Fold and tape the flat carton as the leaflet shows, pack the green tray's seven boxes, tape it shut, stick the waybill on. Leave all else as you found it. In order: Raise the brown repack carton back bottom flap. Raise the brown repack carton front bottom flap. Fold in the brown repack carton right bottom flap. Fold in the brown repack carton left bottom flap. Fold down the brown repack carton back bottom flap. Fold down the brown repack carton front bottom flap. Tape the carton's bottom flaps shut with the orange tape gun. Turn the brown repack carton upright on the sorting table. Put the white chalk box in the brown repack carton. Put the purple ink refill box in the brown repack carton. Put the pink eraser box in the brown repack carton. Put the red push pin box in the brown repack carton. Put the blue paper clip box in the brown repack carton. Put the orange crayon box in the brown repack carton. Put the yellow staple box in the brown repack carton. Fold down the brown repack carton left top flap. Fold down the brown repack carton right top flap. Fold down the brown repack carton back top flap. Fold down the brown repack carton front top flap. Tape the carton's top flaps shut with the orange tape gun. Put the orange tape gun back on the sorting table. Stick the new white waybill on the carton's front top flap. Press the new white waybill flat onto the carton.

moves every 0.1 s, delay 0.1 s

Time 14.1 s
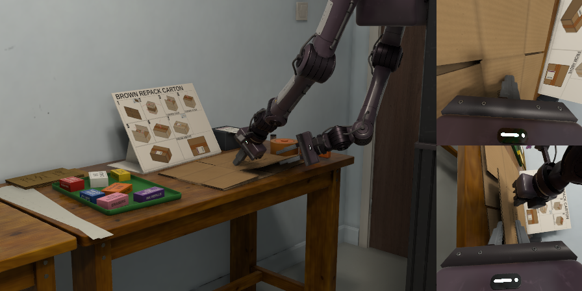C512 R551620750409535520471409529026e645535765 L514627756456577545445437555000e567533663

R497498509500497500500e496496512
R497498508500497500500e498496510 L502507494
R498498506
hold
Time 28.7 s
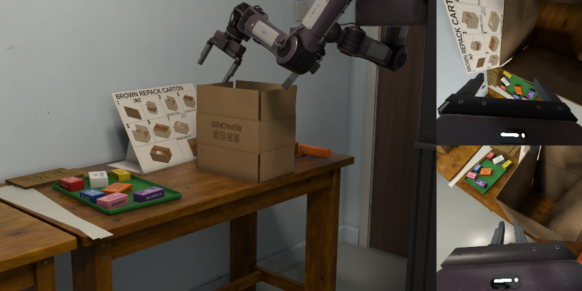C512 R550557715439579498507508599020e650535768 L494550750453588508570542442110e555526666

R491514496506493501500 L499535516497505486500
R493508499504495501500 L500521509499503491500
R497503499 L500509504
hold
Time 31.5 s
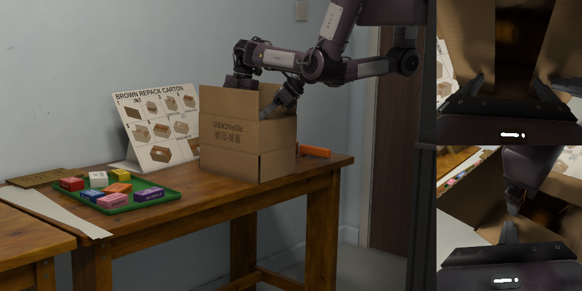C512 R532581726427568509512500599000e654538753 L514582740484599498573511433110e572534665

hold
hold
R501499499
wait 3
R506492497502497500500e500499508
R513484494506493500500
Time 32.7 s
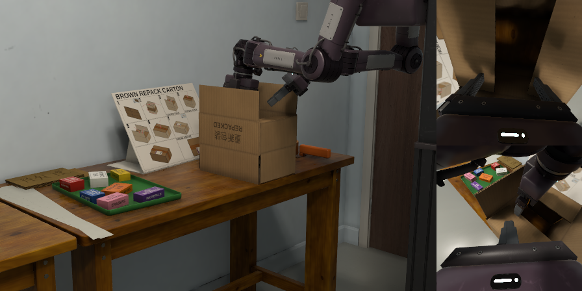C512 R541567723424565498487488598000e660536763 L514582740484599498573511433110e572534665

R509463511498475509500e516479550
R507465518494476510500e506472556
R505468522491477509500e502471550
R504468531491478509500
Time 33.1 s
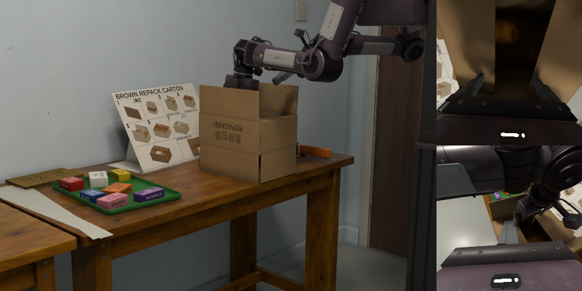C512 R544551729422553467455488588000e668527783 L514582740484599498573511433110e572534665

R502467540490479509500
R502471548491484506500
R501477553494490504500
R500490555498499499500
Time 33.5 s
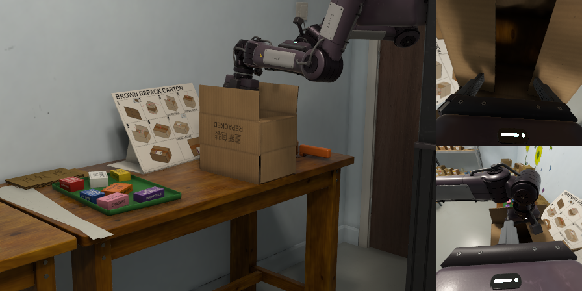C512 R545539748428539442434491575000e669514799 L514582740484599498573510433110e572534665

R498504554502507493500
R496521545506514486500
R494535534509520480500e488504499
R492542520509521478500
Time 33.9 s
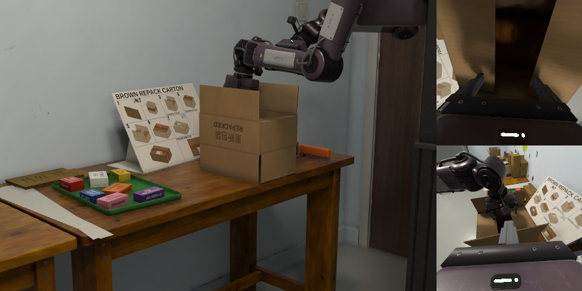C512 R544544770428552454445497583000e670508804 L514582740484599498573510433110e572534665

R490541507508520479500
R487532495507515483500
R484518486504509489500
R482509481502504495500
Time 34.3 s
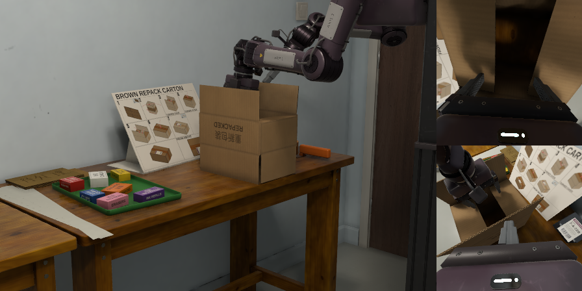C512 R538560772438575479468500595000e655515800 L514582740484599498573510433110e572534665

R481505478
R480506476
R481509477500500500500
R482514479
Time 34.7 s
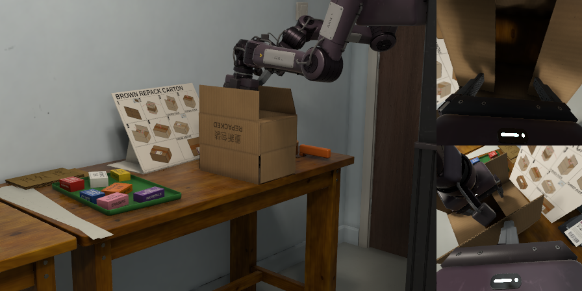C512 R531562764439577481469500595000e648518797 L514582739484599498573510433110e572534665

R485520481
R490525487
R496529493
R501529498
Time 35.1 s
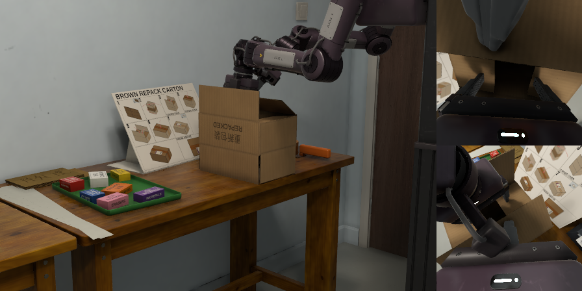C512 R524570758438576480469500595000e642521792 L514582740484599498573510433110e572534665

R504525501
R505519503
R505513502
hold
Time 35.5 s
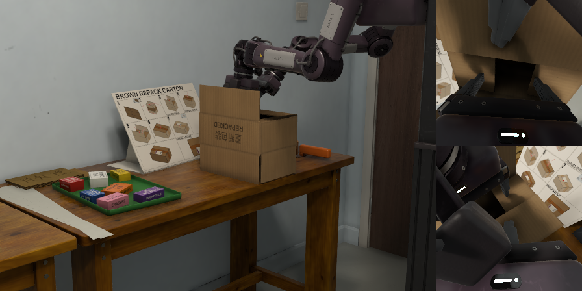C512 R524578758438576480469500595000e642523790 L514582740484599498573510433110e572534665

R503505501
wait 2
L501493496501498501460
L503482492503496503460
L506469488506493506460
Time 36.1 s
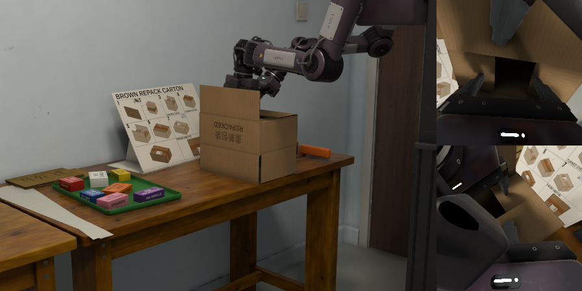C512 R524579758438576480469500595000e642523790 L514581739484599498574511434110e572534665

L508457485509490508500
L508449484513487509464
L507446484516484511500
L504450488518482513500
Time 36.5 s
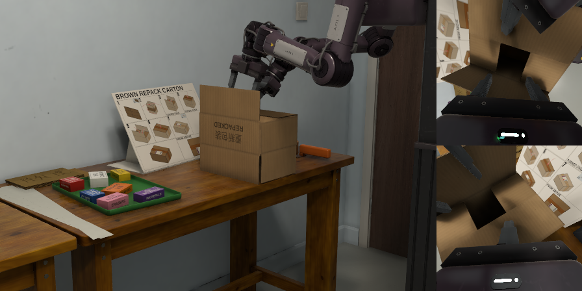C512 R524579758438576480469500595000e642523790 L517563733472596509581528448067e578536654

L501457492521480513500
L496469496523478513500
L491482500523476511500
L486497501522475507500
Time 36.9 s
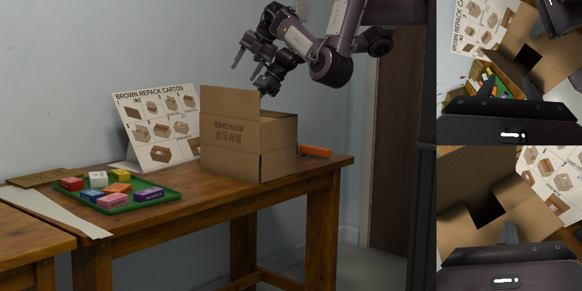C512 R524579758438576480469500595000e642523790 L518545729449582525583555488060e569532634

L483509499522474504500
R503504501 L484519495521474498500
L489524492520475492500
L501525490518479487500
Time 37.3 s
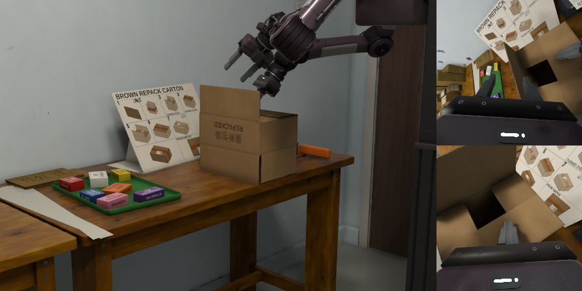C512 R524579758438576480469500595000e642523790 L510548729434570527574555538060e546514624

L508521488515484484500e553533493
L515519486513489483500e572538498
L521515486511493483500
L525513487510496483500e594529525
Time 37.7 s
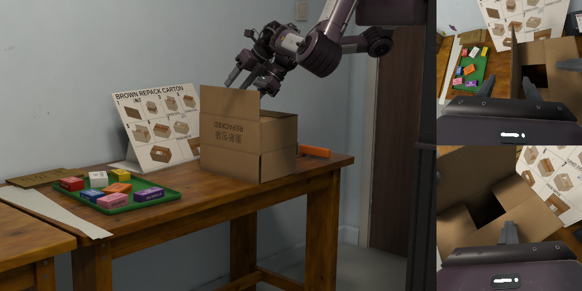C512 R524579758438576480469500595000e642523790 L513557724444578529570525567060e567526621

L527510493508498486500
L528507501505499490500
L525503512
L522504518500500499500
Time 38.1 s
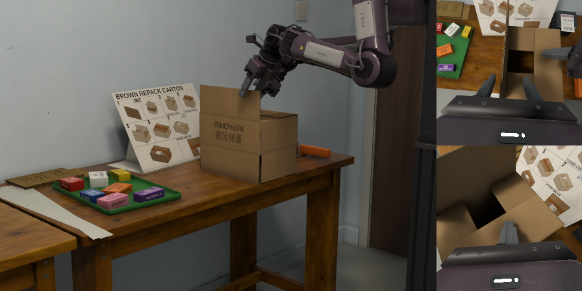C512 R524579758438576480469500595000e642523790 L526562722462585537570500572060e598534629

L519508519
L519514519
L518521517
L515526514
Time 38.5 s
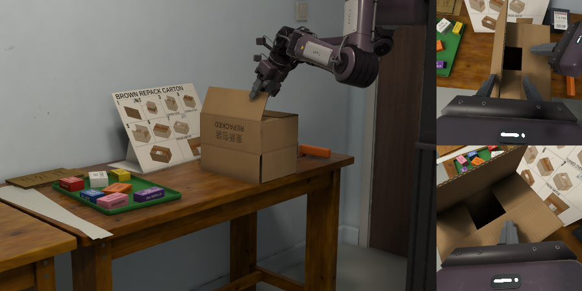C512 R525579758438576481470499595000e642523790 L533565728461584537570501572061e583532624

L511528510
L507527506
L503523502
L502518500
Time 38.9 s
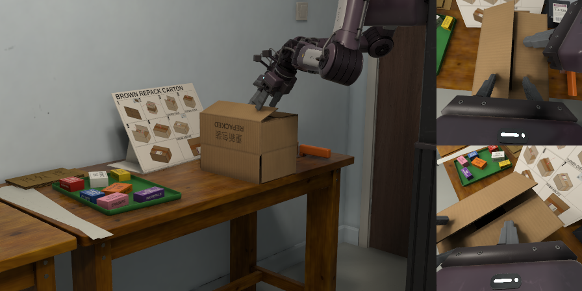C512 R525579758438576480469500595000e642523790 L537575733461584537570501572060e576530624

L501513499
L501509499
hold
hold
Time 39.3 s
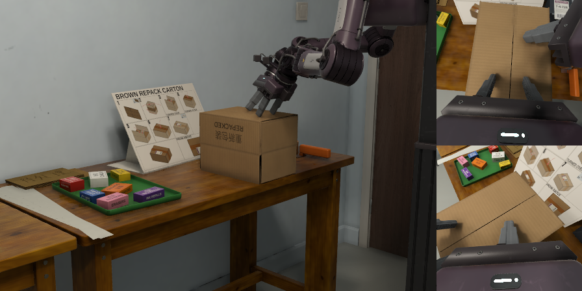C512 R524579758438576480469500595000e642523790 L538579733461584538570500571060e577530624

R502499500500500499540
R503494501501500499540
R505486503502497499540
R509481506503493498540
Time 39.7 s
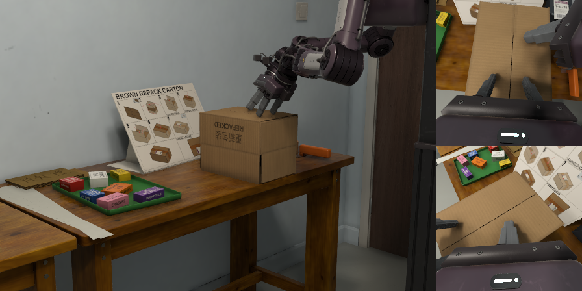C512 R525577758439577481469499595000e642522791 L538579733462584538570500571060e577531624

R517483511506486497540
R526489517510479497532
R532497521513474496500
R535505522514470496500
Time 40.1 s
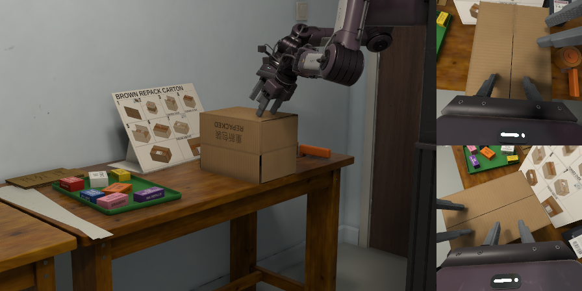C512 R532571763446581477451492587046e644517797 L538579733461584538570500571060e577531624

R535512523515469497500
R534517523515469497500
R533520523515469497500
R532523523516469498500
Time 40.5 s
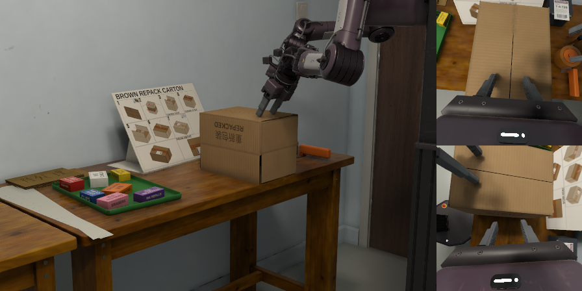C512 R548576773462589475417479552050e647510804 L538579733461584538570500571060e577531624

R530525523517470498500
R530527523517471498500
R529529523517471498500
R528530524518471498500
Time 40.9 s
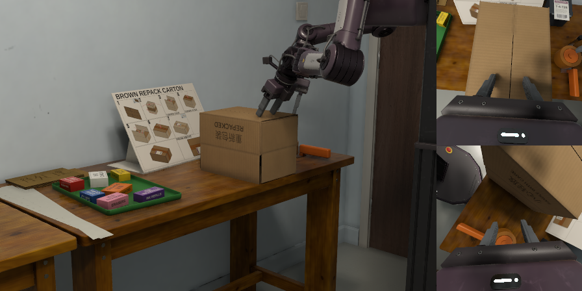C512 R561587783475595484403475503050e650505808 L538579733461584538570500571060e577530624

R527531525519471498500
R527532525519471498500
R526531523518473498500
R523529521517476497500
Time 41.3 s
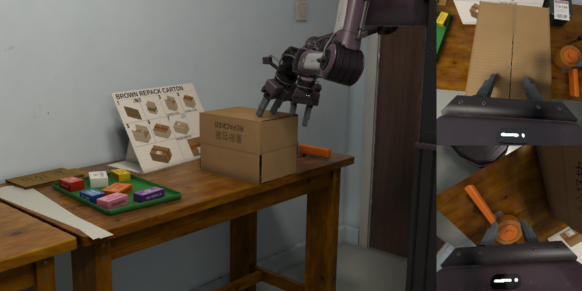C512 R574601795482598502412485454050e654504809 L538579733461584538570500571060e577530624

R517522515513482498500
R510513509508489499500 L500508498
R505506504504495499500
hold
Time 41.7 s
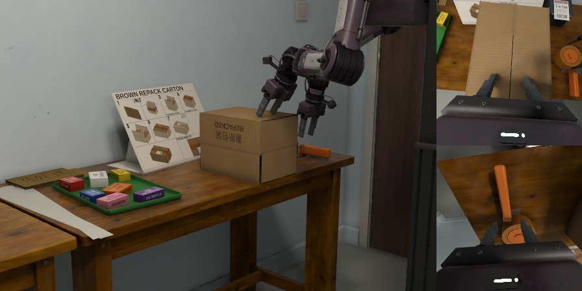C512 R582611802483597516429499430050e656503810 L538579733461584538570500571060e577531624

hold
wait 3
R499500499
hold
hold
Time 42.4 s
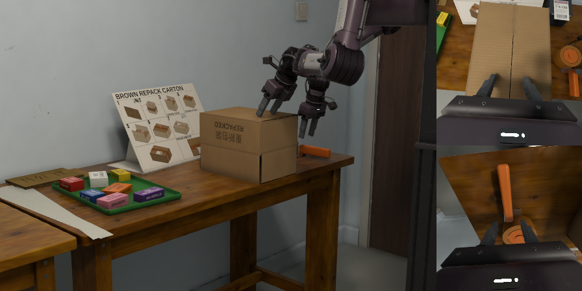C512 R582612802483597517429500429050e656504809 L538579733461584538570500571060e577531624

hold
R500504500
R500510500500499500500
R500516499
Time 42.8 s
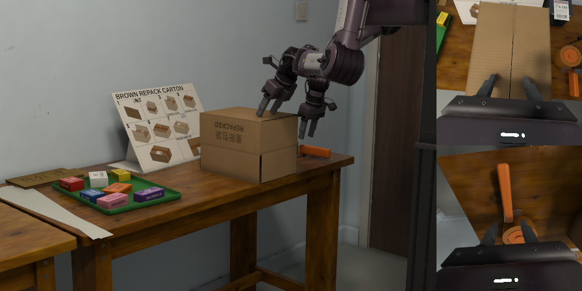C512 R582614802483597517429500429050e656504809 L538579733461584538570500571060e577531624

R499519499500499500500
R500519499
R500518499
R500518500
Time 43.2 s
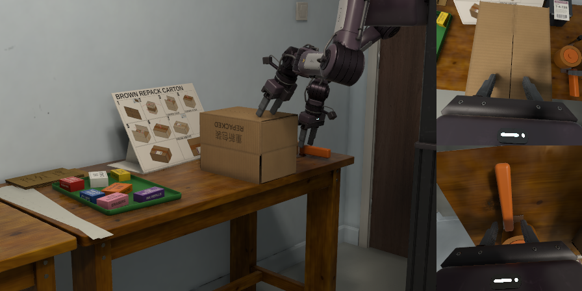C512 R582622802483597516430500428050e653507807 L538579733461584538570500571060e577531624

R499517499
R500513499
R501509499
hold
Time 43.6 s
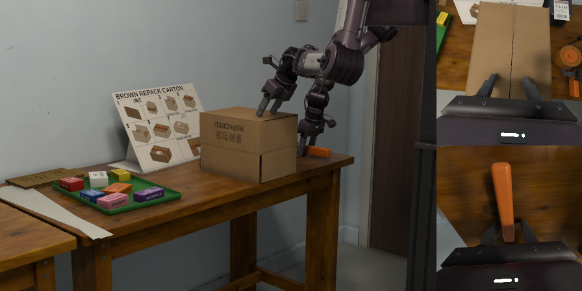C512 R582629802483597516430500428050e650511804 L538579733461584538570500571060e577531624

hold
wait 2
R500500500500500500460
R500500500500500500460
R500499499500500500460
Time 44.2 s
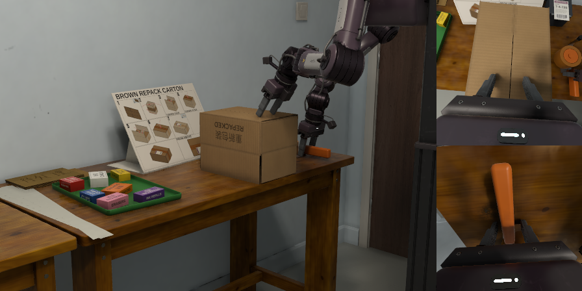C512 R582629802483597516430500428050e650511804 L538579733461584538570500571060e577531624

hold
hold
R500500499500500500466
hold
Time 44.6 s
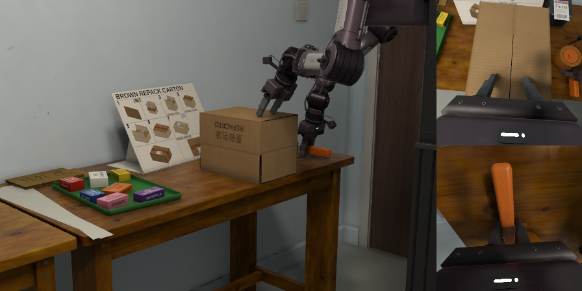C512 R582629802483597516430500428022e650511804 L538579733461584538570500571060e577531624

R499500499
R499498499
R499495499e499496504
R498488499499500501500e502493506
R495480499498502503500e508490508
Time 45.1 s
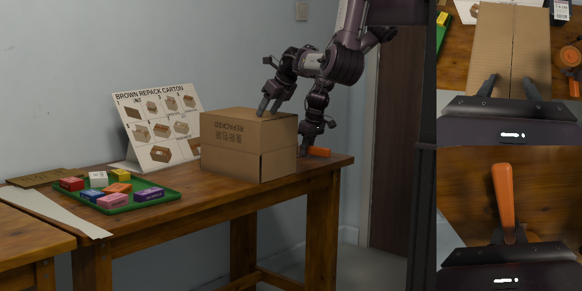C512 R582629802484597516430500428022e650510804 L538579733461584538570500571060e577531624

R489473497495505506500
R480466494490508510500
R474462491485511513500
R469460489483513515500
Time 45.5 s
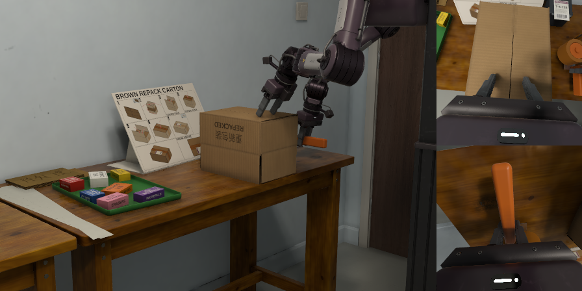C512 R575616800474596506425484436022e656505809 L538579733461584538570500571060e577531624

R465458487481514515500
R463456487480514514500
R462456487480514513500
R462455486480514512500
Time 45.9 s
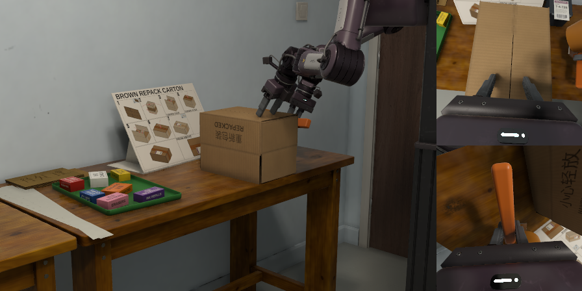C512 R562600796456589488420455460022e659502810 L538579733461584538570500571060e577531624

R462455486479513511500
R461455485478511510500
R460456485478511509500
R460457484478510508500
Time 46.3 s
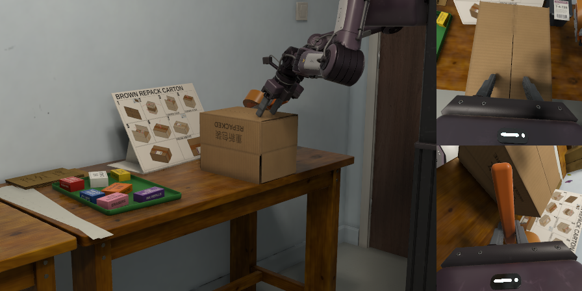C512 R545580790439573470424435495022e658503810 L538579733461584538570500571060e577531624

R460457484478509507500
R460458484478508505500
R460459483478507504500
R459459483477506503500
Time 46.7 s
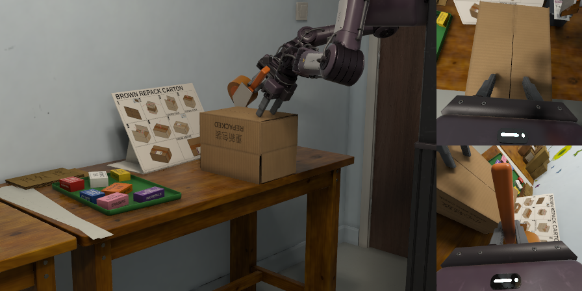C512 R525560782427552456433434534022e647508806 L538579733461584538570500571060e577531624

R459460482477504502500
R459462481478503500500
R460463481479501498500
R462465482480499496500
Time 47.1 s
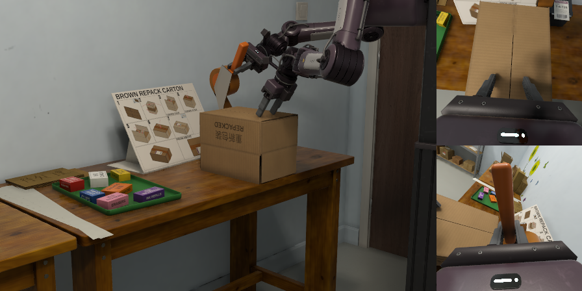C512 R508545776424535446436448557022e636510802 L538579733461584538570500571060e577531624

R469471484483498496500
R479480489489499497500
R489488494494499498500
R497494498
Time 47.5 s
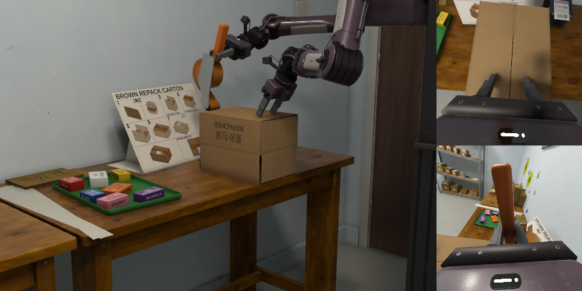C512 R494533769427524436432469566022e619506797 L538579733462584538570500571060e577530624

hold
hold
R501499500
hold
